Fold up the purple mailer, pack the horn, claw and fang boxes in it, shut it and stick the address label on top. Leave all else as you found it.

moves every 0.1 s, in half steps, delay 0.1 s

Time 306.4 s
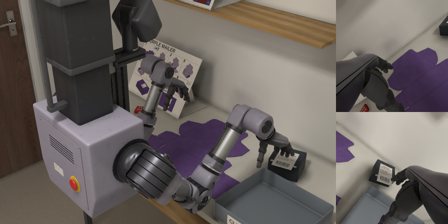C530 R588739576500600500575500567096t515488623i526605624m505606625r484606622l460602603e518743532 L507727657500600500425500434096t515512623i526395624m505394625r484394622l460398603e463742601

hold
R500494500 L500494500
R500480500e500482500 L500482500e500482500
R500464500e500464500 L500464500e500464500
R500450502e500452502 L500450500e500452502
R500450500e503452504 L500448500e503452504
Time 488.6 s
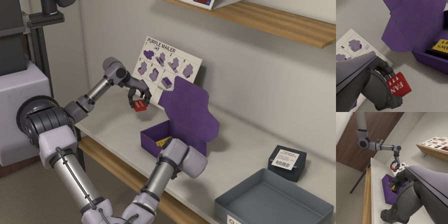C530 R500733556488591539472459587057t515511624i524583625m505583625r486583622l464584609e466713455 L467750695500600501404500472044t515485625i523426625m505426625r487425622l467431609e391738641

L544498416496564499500
L556500415496566499500
L565502417498566500500
L569502419500564500500
L571502418500564500500
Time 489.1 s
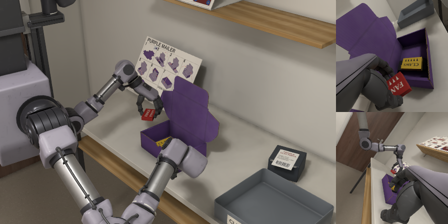C530 R500733557488591539472459587057t515511624i524583625m505583625r486583622l464584609e466713455 L480750673500600500405500530044t516485625i523426625m505426625r487426621l467431609e402735635

L569504419498564500500
L571506418498564500500
L560520433500552500500
L539548453500536498500t501477496
L519564474500522498500
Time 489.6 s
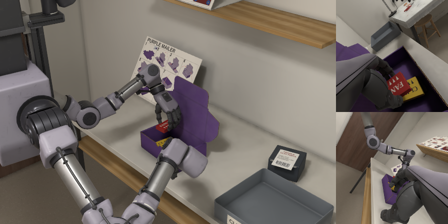C530 R501733556488591539472459587057t515511624i524583625m505583625r486583622l464584609e466713455 L497753653500600500433500574044t516485625i523426625m505426625r487426621l467431609e420723628

L506560491
L502548498
L500538500500498500500
L500526500
hold
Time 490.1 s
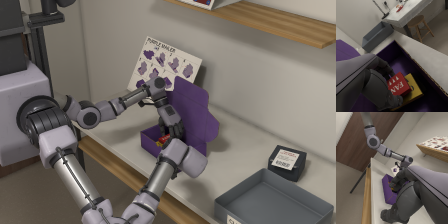C530 R500733556488591539473459587057t515511624i524583625m505583625r486583622l464584609e466713455 L499767651500600500438500578044t516485625i523426625m505426625r487426621l467431609e421722627

L500502502
hold
hold
L500496500t500488498i500506499m500503499r500501500
L500492500t499500500i500501500m500501500r500501500
L500486500t500501500i500499500m500499500r500499500l500499500
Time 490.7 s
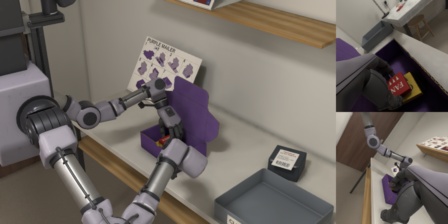C530 R500733556488591539473459587057t515511624i524583625m505583625r486583622l464584609e466713455 L499767651500600500438500578044t516485625i523426625m505426625r487426622l467431609e421722627

L500478500
L500462500t501499500i500499500m500499500r500498500l500498500
L495446497499502496500t501500500i500499500m500499500l500498500
L477440486496504480500t500504500i501495500m500495500r500495500l499495500
L452444473493508465500t499507500i501491500m500492500r499491500l498491500
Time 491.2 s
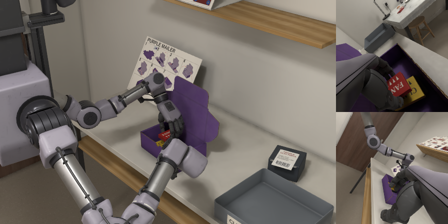C530 R500733556488591539472459587057t515511624i524583625m505583625r486583622l464584609e466713455 L499759651501600500438501579049t516488625i523424626m505424625r487424622l467429609e421722627

L429464461490512451500t499505500m500492500l497487500
L424480456488514443500t499501500
L431494461490514449500
L447496468490512459500
L472498481493506477500
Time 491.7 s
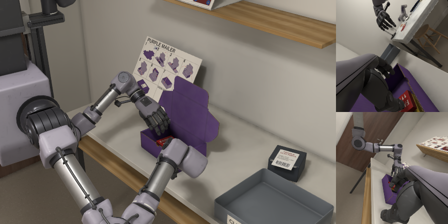C530 R500733556487591539473459587057t515511624i524583625m505583625r486583622l464584609e466713455 L484750642541591491452529583062t515492625i524415626m505415625r486415622l464415609e398741622

hold
hold
hold
B501499501
B509497503
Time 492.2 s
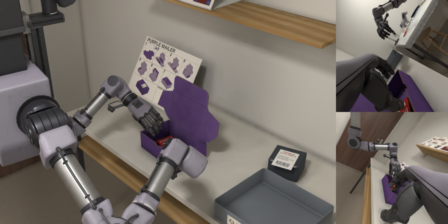C530 R500733556488591539472459587057t515511624i524583625m505583625r486583622l464584609e466713455 L481749639550586488458536583062t515492625i524415626m505415625r486415622l464415609e391745622

B524493508
B539489513
B548486516
B546486515
B535489512
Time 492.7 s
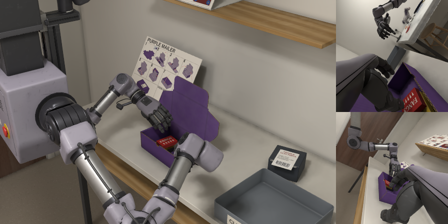C530 R514733565487591539470459586057t515511624i524583625m505583625r486583622l464584609e483713462 L492749647550586489455537581062t515492625i524415626m505415625r486415622l464415609e402745626

B520494507
hold
hold
hold
hold
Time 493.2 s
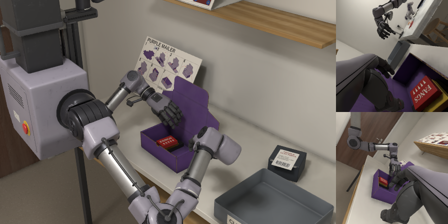C530 R524733570485591538468459585057t515511624i524583625m505583625r486583622l464584609e495713468 L500749652550586490453536580062t515492625i524415626m505415625r486415622l464415609e411744630

hold
hold
R503500504498502502500 L498502500l500501500
R519504523497508513500 L496512501t500496500i500504500m500504500r500504500l501504500
R536508546493516528500 L493522504500502500500t500495500i500505500m500505500r500505500l501505500
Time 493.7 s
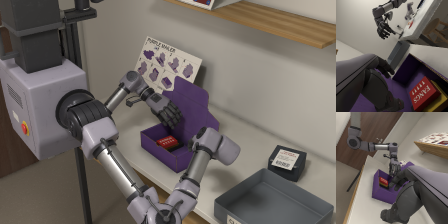C530 R524733570485591538468459586057t515511624i524583625m505583625r486583622l464584609e495714468 L500749652550586490453537580062t515492625i524415626m505415625r486415622l464415609e410745629

R551512569490524543500 L491524506m500505500r500505500l501505500
R562514583486530554500 L493520504t500496500i500505500m500505500r500505500l501505500
R567516588483534557500 L496518501t500496500i500505500m500505500r500505500l501505500
R567516590483534557500 L498518500t500496500i500505500m500505500r500505500l501505500
R567516588484534554500 L500518500t500496500i500505500m500505500r500505500l501505500
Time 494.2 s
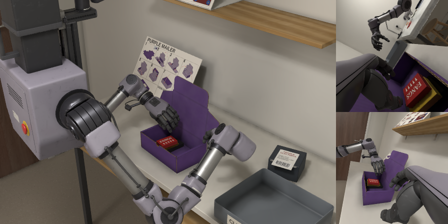C530 R536736587459584536504462593057t515511624i524583625m505583625r486583622l464584609e497733502 L498755652550586490454536581048t515486625i523422626m505422625r487423622l466424609e407746630

R567518588484534554500 L500518500t500496500i499505500m500505500r500505500l501505500
R567520586484534554500 L500518500t500495500i499505500m500505500r500505500l501505500
R566520585484534554500 L500518500t500495500i499505500m500505500r500505500l501505500
R566518585484534554500 L500518500t500494500i499506500m500505500r500505500l501505500
R561518581484534552500 L500516500t500494500i499506500m500505500r500505500l501505500
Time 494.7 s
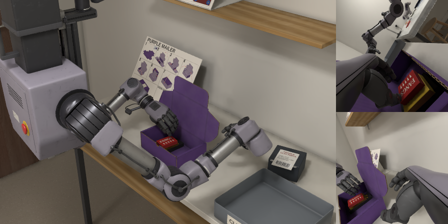C530 R552740611432560542544488589057t515511624i524583625m505583625r486583622l464584609e504728532 L498759652550586490454536581033t515479625i523430626m505430625r487431622l467432609e406746629

R543518573488528541500 L500516500t500494500i499506500m500505500r500505500l501505500
R521520563491520528500 L500516500t500494500i499506500m500505500r500505500l501505500
R499520553495512515500 L500516498t500494500i499506500m500505500r500505500l501505500
R482518544 L500514500t500494500i499506500m500505500r500505500l501505500
R475512536 L498516498t501501500m500506500r500505500
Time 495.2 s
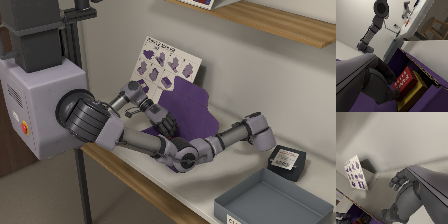C530 R560743630424539551560514579057t515511624i524583625m505583625r486583622l464584609e510716550 L498763652550586490454536581015t514469625i522440626m505438626r488439622l469440609e406746628

R473508526 L498518498t502492497i500505498m500502499r501506500l501504500
R467502509503500493500 L500516498t502495498i500504498m500502499r501506500l501504500
R462498485508500488500 L499512496i500503499m500500499
R457498468511500485500
R454498462512500487500 Lt502498500l500501500
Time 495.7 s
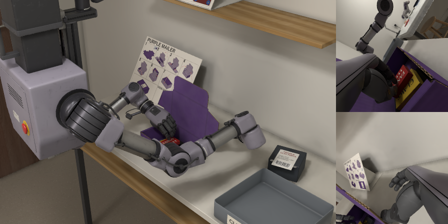C530 R552745634426542553561510578057t515511624i524583625m505583625r486583622l464584609e502724550 L498765653551586490454537581003t514462622i521444625m505443625r489447622l470446609e405746628

R448504466510500490500
R445508472507500493500t500497500
R443508483
R442504495t500495501
R449494512497500507500t501494501
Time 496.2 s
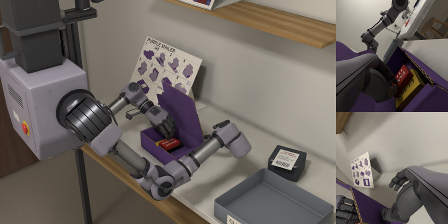C530 R540745627430544556562499578054t514514624i524583625m505583625r486583622l464584609e489738540 L498765653551586490454537581002t514461622i521444625m505443624r489448622l471447609e405747628

R457484527494500511500
R471478537492498512500t502495500
R481476538492498512500
R491484526493500507500
Rt502501500
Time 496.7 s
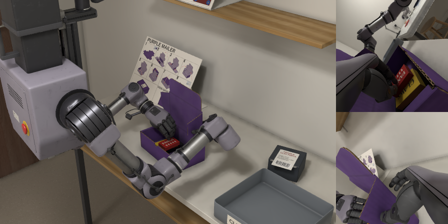C530 R531742634426542553561507579060t514507625i524583625m505583625r486583622l464584609e483739546 L498765652551586490454537581001t514460622i521444625m505443624r489448622l471447609e405747628

hold
Rt503502500
Rt502500500i500498500m500499501r500498500l501497500
R494496509500504502500t501500500i500495500m500496501r500495500l501494500
R489492517498506502500m500495500l501494500
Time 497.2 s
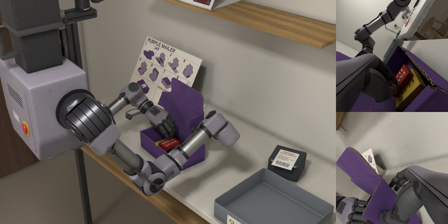C530 R530741635426541553561509578060t514507624i524582625m505583625r486583622l464583609e483738548 L498765652551586490454537581001t514460622i521444625m505443624r489448622l471447609e405747628

R486490519498506502500i500495500m500495500r500495500l501494500
R489488518498506502500i500495500m500495500r500495500l501494500
R493486518i500495500m500495500r500495500l501494500
R497484517i500495500m500495500r500494500l501495500
R501482514i500495500m500495500r501494500l501495500
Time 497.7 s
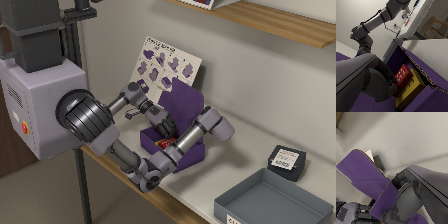C530 R528738639428541556565511575053t514506624i523574625m505575625r487574622l467573609e480738552 L498765652551586490454537581001t514460622i521444625m505443624r489448622l471447609e405747628

R502484512i500495500m500495500r501494500l501495500
R502490508i500495500m500495500r501494500l501495500
Ri500495500m500495500r501494500l501496500
Ri500495500m500495500r501494500l501496500
R498500500i500499500m500495500r501494500l501496500
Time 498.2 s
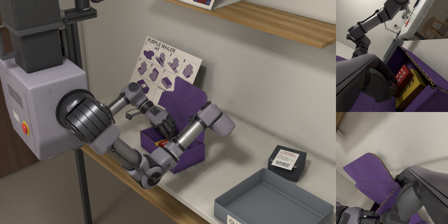C530 R529735642428541556565511575046t514506624i522566626m505567625r488565622l468565609e480736555 L498765652551586490454537581001t514460622i521444625m505443624r489448622l471447609e405747628

Rm500495500r501494500l501496500
Rm500497500r500499499l501496500
Rt502521498i499490497m500497498r500496499
Rt503539493i498481494m500493496r500495498l500499500
Rt504548486i498477490m500488494r501493497
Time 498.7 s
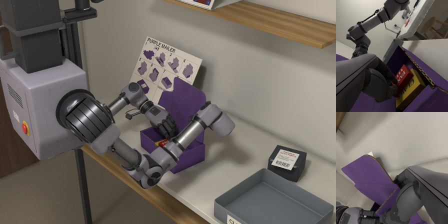C530 R528735642428541556565511575038t514509624i522563625m505562626r488560622l469559609e480737555 L498765652551586490454537581001t514460622i521444625m505443624r489448622l471447609e405747628

Rt503532489m500492496r501492496
Rt503525489i498474488m500486496r500497499l500498500 Lt501498500i500504499m500501500r500496500l499496500
Rt502519493i498477491m500488498r500499500l501494500 Lt501497499i500505498r500501500l500499500
Rt502520492i498477491m500487497l502491500 Lt501499500i500504499l500501500
Rt501515495i499483493m500492497r500501501l502492500
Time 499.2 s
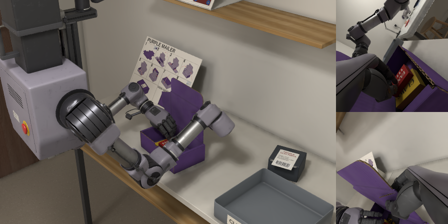C530 R528735642428541556565511575004t515532622i521551623m505552623r489553620l470556609e480737555 L498765653551586490454537581001t514460622i521444625m505444624r489446622l470445609e405747628

Rt501511497i499488495m500495498
Rt501513496
Rt501516495i499488494m500495497r500499500
Rt501519494i499487494m500494497
Ri499487493 L500500498
Rt501523492i499484493m500489496r500499500 L500476498
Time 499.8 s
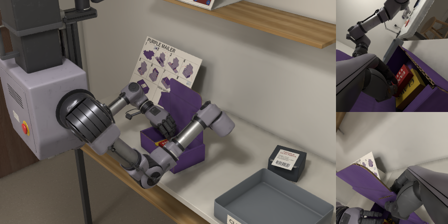C530 R528735642428541556565511575005t514529623i521549624m505550624r489553620l472548609e480737555 L498765653551586490454537581001t514460623i521444626m505444624r489449622l471447609e405747628

Ri498482492m500488496 L498444502498500500500t501498499m500501500r500495500l499496500
L493414514496500499500t501497499i500502499
L479416537485500497500t500505502i500497501m500499501
L475448540483500497500t500504502i500498501
Rt501525492i499485493r500499500 L485482526t501497499i500502499m500501500
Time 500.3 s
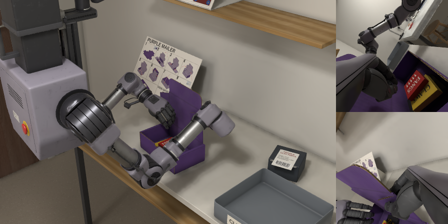C530 R529735642428541556565511575004t514528623i520547624m505548625r489552620l472548609e480737555 L497750655551585486454541579000t515459623i521447625m505445625r488444622l470443609e404745636

Lt500500501i500499500m500501500
hold
Ri499486493m500489493r500499500 Lm500499500
R500500500 L500500500
hold
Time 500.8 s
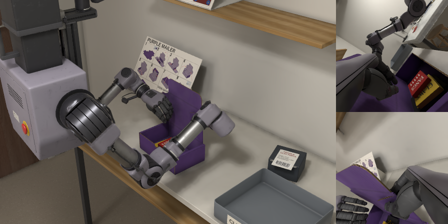C530 R528734642428541556565511575004t513528624i520546624m505547625r489551620l472548609e480736555 L495748658551584482454544577002t515462625i521444625m505444625r488444622l470443609e402744641

hold
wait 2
Rt501521494i499489495 L480492531485500497500
Rt500517495i499491496m500490494 L460482565471498496500
L443474599460498494500
Rt500518495 L437472613453498491500
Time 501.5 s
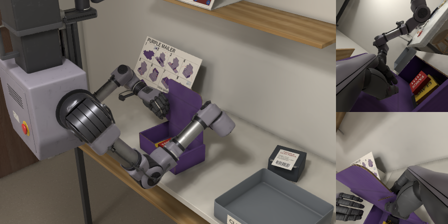C530 R529734642428541556565511575004t513528624i520546624m505547625r489551620l472548609e480736555 L490745666553580472455555570003t515462625i521444625m505444625r488444622l470443609e395741650

Rm500489494 L436472615451496492500
Rt500517495i499491496m500490494 L440472616451496492500
L480476600462498493500
Ri499492496 L520482580474498495500
Rt500519495i499491496 L549488549485500497500
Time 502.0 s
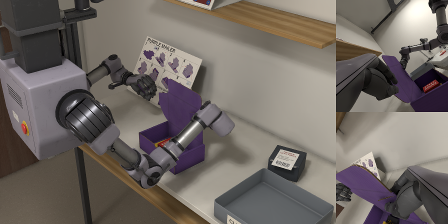C530 R528734642428541556565511575004t513527624i520546624m505547625r489551620l472548609e480736555 L478738694559560446458580543003t515462625i521444625m505444625r488444622l470443609e387726672

Rt500517495i499492497 L551494528
L535498509
hold
hold
hold
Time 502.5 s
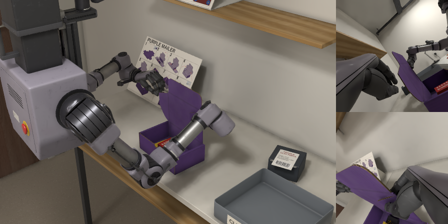C530 R528734642428541556565511575004t513527624i520546624m505547625r489551620l472548609e480736555 L487736699559557443459582539003t515462625i521444625m505444625r488444622l470443609e402718676

hold
R500506500 L491500486500496500500
R500510500 L486500470500492500500
Rt500519495m500490494 L488504462
Rt500522493i499492496m500489493 L496502462497496496500
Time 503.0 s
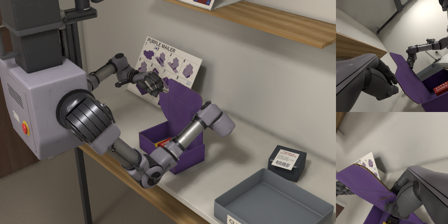C530 R529735642428540556565511575004t514527624i520546624m505547625r489551620l472548609e480736555 L485736695561558445457582538003t515462625i521444625m505444625r488444622l470443609e396722674

Rt500525492i499491496r500499500 L492502463494494493500
Rt500526491i499490495m500488492 L478506460492494489500
L472510455489492488500m500498502
Rt500525492r500499500 L477510448490490490500
L484510442494490493500m500497503
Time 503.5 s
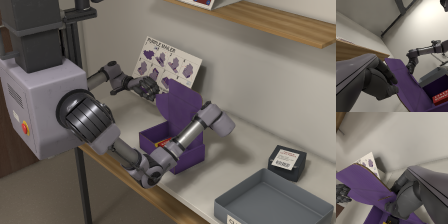C530 R529735643428540556565511575004t513527624i520546624m505546624r489550620l472548609e481736555 L481736686568549446461587531001t515462625i521444625m505447624r488444622l470443609e383730668

L494508440497490496500m500496503
Ri499490496m500487492r500499500 L504506440498490498500m500495503
L511504443500490500500m500494503
L518502449500490500500
L522500457500490500500m500494502
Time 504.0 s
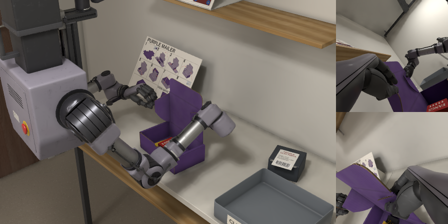C530 R529735642428540556565511575004t513528624i520546624m505547625r489548621l472548609e481736555 L481738672574547452460588526002t515462625i521444625m505446625r488444622l470443609e371736660

Rm500486491r500499500 L513500473
L504500489
hold
Lm500498500
R495508497500500498500 Lm500499500
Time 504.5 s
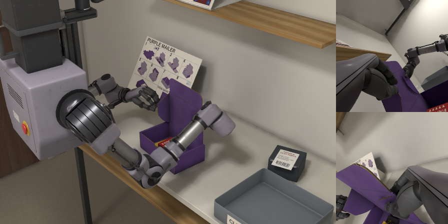C530 R529735642428540556565511575004t513528624i520546624m505547625r489548621l472548609e481736555 L483737667576547455460588524004t515462625i521444625m505442626r488444622l470443609e370739655

R488504492503496493500 L502500502500500502500
R481502486508492488500 L505502503503500504500
R476502482512492481500 L500510498504500507500m500499501
R472506481516494476500 L490518492506498509500m500500501
R467510478519492474500t499524492r500499499 L483524487506496509500
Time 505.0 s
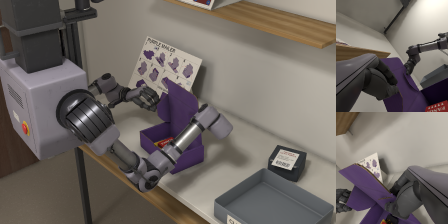C530 R526734640431544557563499578004t513527624i520546624m505547624r489548621l472548609e478739553 L483739667574551456457586526003t515462625i521444625m505443626r488444622l470443609e371739655

R467512478519492472500 L483528489506496509500
R467516478519492472500 L485528489506496511500m500499500
R467520478519492472500 L486528491506494511500i500499500
R467526476518492470500 L488530490506494511500
R469528476516492470500 L490530492504496511500m500499500
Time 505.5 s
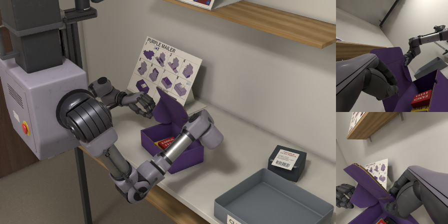C530 R519736635441551562555469578005t514527624i520547625m505547625r489547620l472548609e469744546 L479746665571559462448581529002t515462625i521446625m505445625r488444622l470443609e365740652

R471532477516490470500 L494528493504496511500i500497501m500498500
R474532481516492470500 L494528493506496511500m500501500
R476534480514492471500 L497526495506496511500i500496501
R476530484513494475500 L497524495504496509500
R486522491507496484500 L500514498
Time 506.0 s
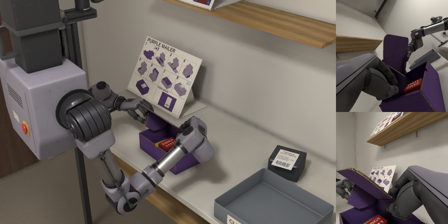C530 R513742630452555568540444573005t512527624i520546624m505548625r489547620l472548609e462749538 L477753663566568467440574530002t515462625i521445625m505444625r488444622l470443609e363742648

L498506498
L500500500i500496502
hold
L498498502
L484486513
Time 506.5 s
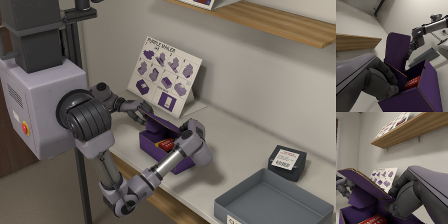C530 R512743629454554570537440571005t512527624i520546624m505548625r489547620l472548609e460749535 L477755663565568468439573530002t515462625i521444626m505445626r488444622l470443609e363742647

L468466523502502500500
L460432512505512497500
L464402493507522493500i500501499
L472382471510532488500i500502499
L487380456511538485500i500502499
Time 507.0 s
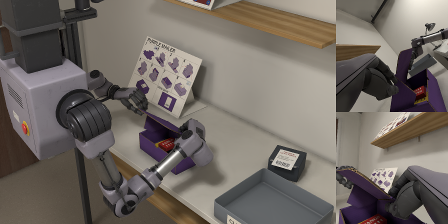C530 R512743629454554570537440571005t512527624i520546624m505548625r489547620l472548609e460749535 L470738664564567464445574539003t515462625i521443626m505445626r488444622l470443609e354732659

L522400436511540485500
L559426419511540485500
R500508498t502524493 L585450407511540485500
R500508498496498499500 L591472408510534488500
L570504421507522493500
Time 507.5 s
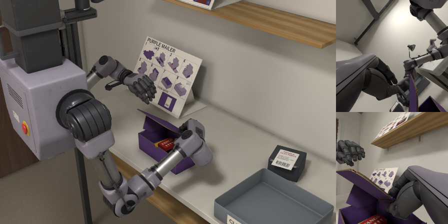C530 R512743630454554570536440571005t512527624i520546624m505548625r489547620l472548609e460749536 L481718645558564449473573562003t515462625i521444625m505444626r488444622l470443609e379738658

L545534430505512495500
L514548446506502491500
L493552456511496483500
L477554468517492472500
L474554475521490465500
